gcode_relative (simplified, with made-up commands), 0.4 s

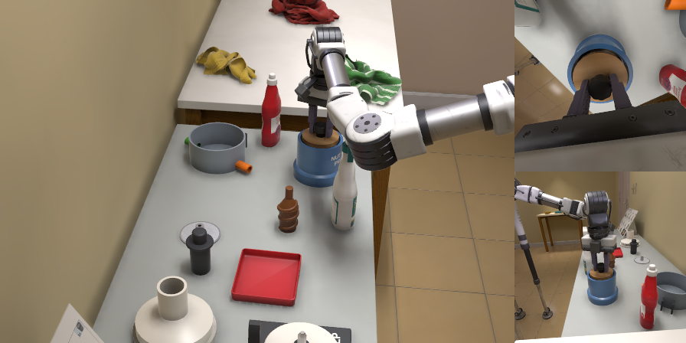R 715 -272 124, 0 0 -100, 97 -24 0, 31. Base. Camera 514 1242 989, 19 -82 -54, -97 -24 1

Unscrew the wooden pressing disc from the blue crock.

G91 G1 X-0.1 Y0.0 Z-2.9 A-0.1 B-0.4 C12.6 S0.0
